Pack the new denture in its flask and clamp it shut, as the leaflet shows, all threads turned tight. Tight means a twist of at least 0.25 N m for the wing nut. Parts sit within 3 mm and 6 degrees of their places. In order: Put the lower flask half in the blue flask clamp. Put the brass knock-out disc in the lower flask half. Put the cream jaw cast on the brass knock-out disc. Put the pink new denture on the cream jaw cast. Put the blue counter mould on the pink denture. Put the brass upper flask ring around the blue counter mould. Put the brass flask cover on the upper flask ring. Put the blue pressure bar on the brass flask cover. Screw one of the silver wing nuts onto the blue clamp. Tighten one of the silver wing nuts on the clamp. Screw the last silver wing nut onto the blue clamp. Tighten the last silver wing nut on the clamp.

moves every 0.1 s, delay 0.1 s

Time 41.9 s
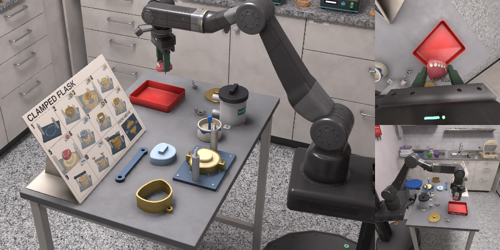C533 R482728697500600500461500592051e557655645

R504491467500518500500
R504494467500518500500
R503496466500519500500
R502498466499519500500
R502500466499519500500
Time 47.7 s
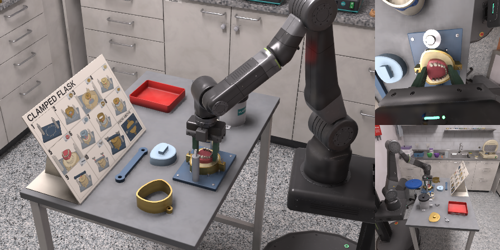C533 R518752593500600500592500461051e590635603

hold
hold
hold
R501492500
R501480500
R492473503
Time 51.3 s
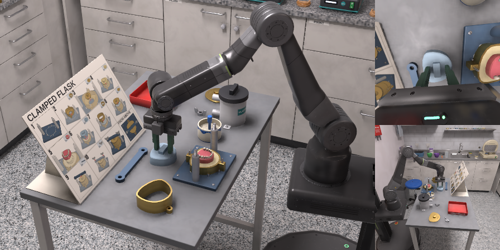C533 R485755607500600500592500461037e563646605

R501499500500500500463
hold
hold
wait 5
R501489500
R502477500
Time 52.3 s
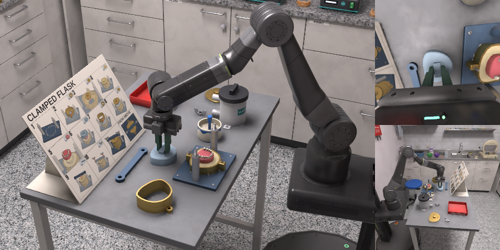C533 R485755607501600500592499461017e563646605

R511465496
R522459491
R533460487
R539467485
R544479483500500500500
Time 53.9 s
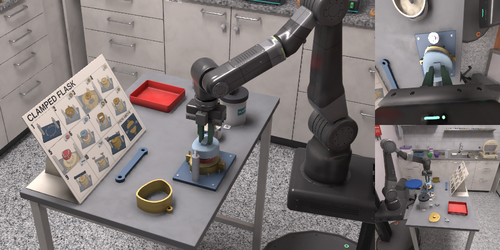C533 R519737593500600500592500461017e598632606

R501512501
R501512500
R501511500
R501508500
R501504501
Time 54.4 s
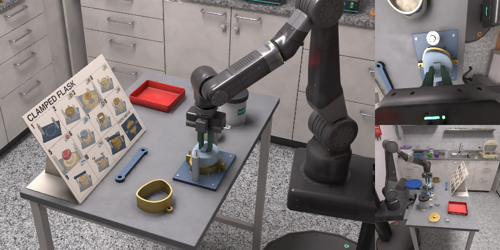C533 R519744593500600500592500461017e594633605

R501501501
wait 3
R501499500500500500512
hold
hold
R500499501
hold
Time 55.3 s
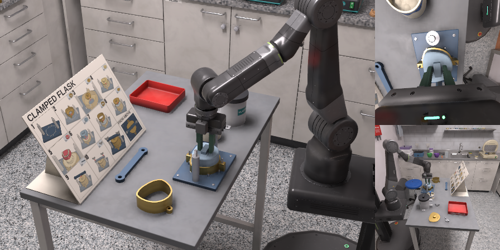C533 R519745593500600500592500461029e594633605

hold
R500493499
R499481497
R493479487
R483487469500499500500
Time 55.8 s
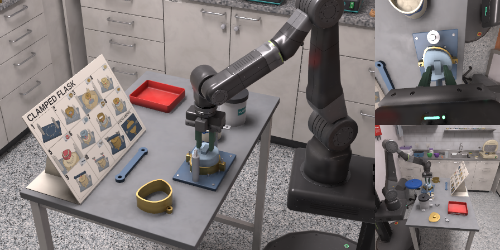C533 R518741592500600500592500461029e595633605

R474498457500497500540
R469506456500496500540
R467511459500496500540
R454516449497497503540
R459516458500497500540
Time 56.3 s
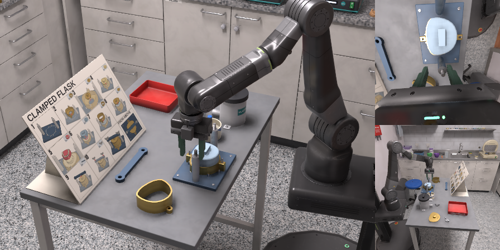C533 R505740574500600500594500466059e583638596

R461510467499497501536
R464506473499498501500
R468503478
R477504485
R490509494
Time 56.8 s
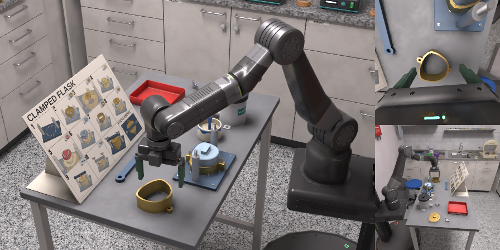C533 R484746554501600500595500470110e565651583

R498509499
R501505501
hold
R501499501
hold
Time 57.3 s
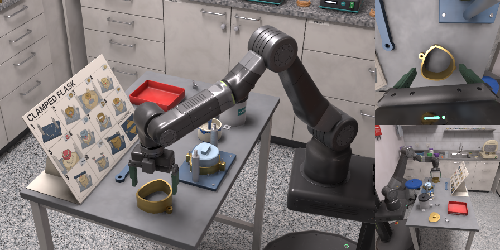C533 R481749553500600500595500470110e562653581

hold
R501504500
R501509499
R501513500
R501514501
R501513501
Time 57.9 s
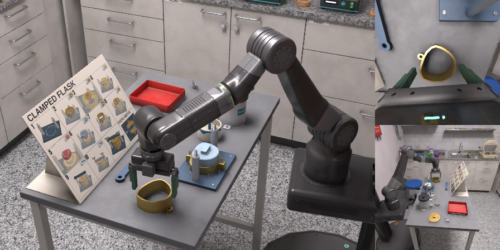C533 R481753552500600500595500470110e560654580

R501509500
R501504500
hold
hold
R501499501500500500476
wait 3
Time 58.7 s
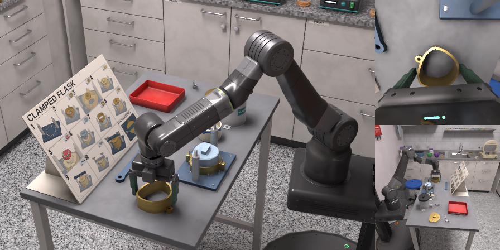C533 R481757552500600500595500470110e559656579

hold
hold
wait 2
R501487501
R502476504
R503473521
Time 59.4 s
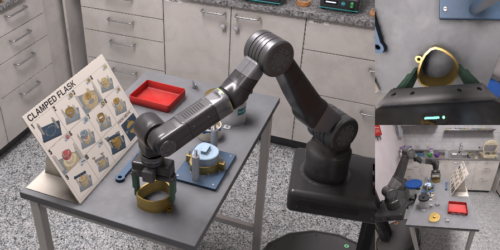C533 R481756552501600500595499470097e559655580

R506476540
R508477551
R510475551
R510472549500497500500
R512469547501493500500
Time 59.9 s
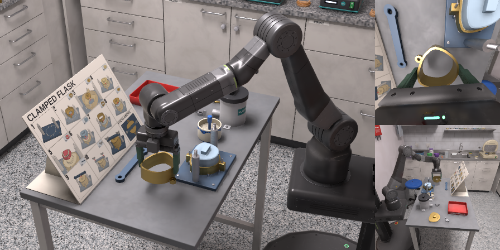C533 R484744572500600500595500470097e567647591

R517466543501489500500
R524466537500485500500
R537471525500484500500
R548478513500484500500
R553485502501487500500
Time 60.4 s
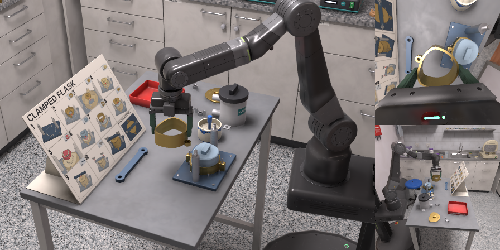C533 R495728593500600500600500491097e582637603

R552493495501490500500
R539508494500494499500
R524520496
R510524498
R503519499
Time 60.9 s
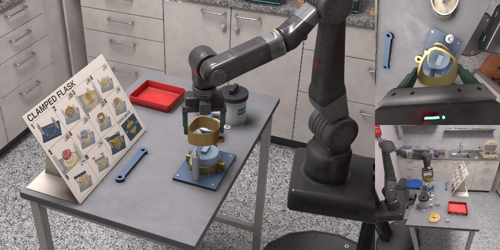C533 R518729592500600500600500507097e600632607

R501510500
hold
hold
R501498501
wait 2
R501502500
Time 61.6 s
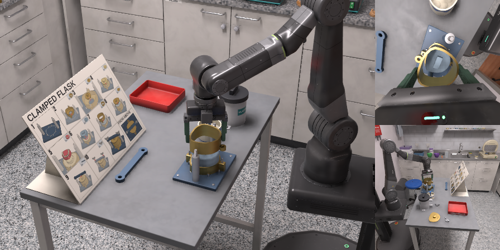C533 R518735592500600500600500507097e598632606

R501507500
R501510500
R501511501
R501511501
R501511501
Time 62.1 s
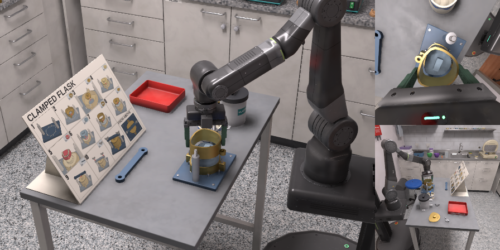C533 R518740592500600500600500507097e596633606

R501511500
R501510500
R501507500
R501505501
R501502501
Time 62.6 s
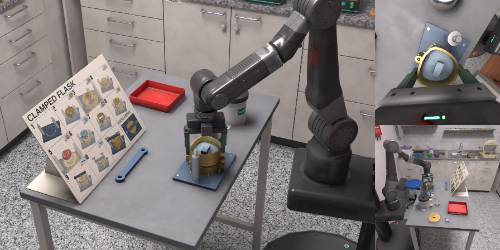C533 R518746592500600500600500507097e593634604

R501500501
hold
hold
hold
R501500501500500500513
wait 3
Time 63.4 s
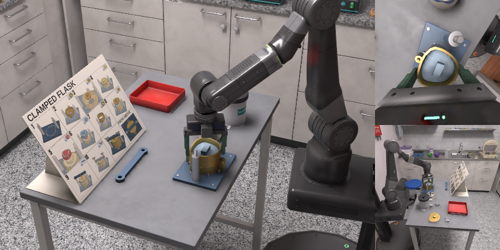C533 R518747592500600500600500507109e592634604

R500492500
R500479500
R504472507500497501500
R509472519500490500500
R512475529500485500460
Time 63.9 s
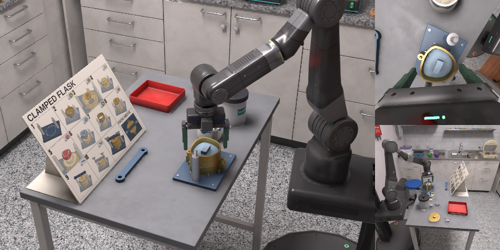C533 R519740593500600500600500509110e596633606

R513479534500482500460
R514482536500481500460
R514483537500482500500
R511484538501482500460
R507487540501482500470
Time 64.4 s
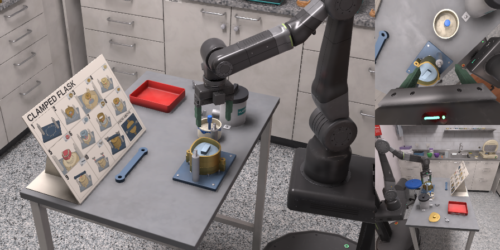C533 R525729611500600499592501540078e609630613

R503489541501482499500
R499491541501481499500
R495493541501481500500
R492496542501482500500
R489497541500482500500
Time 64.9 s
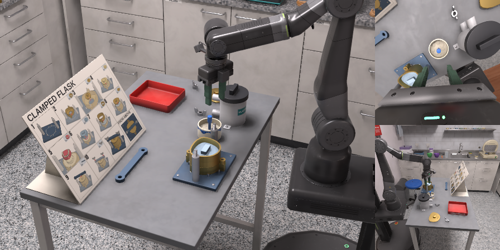C533 R526723633500600500572500569048e610630615

R487499540500481500500
R487500540501481500500
R487501541501482500500
R489502541501482500500
R492504541501482500500
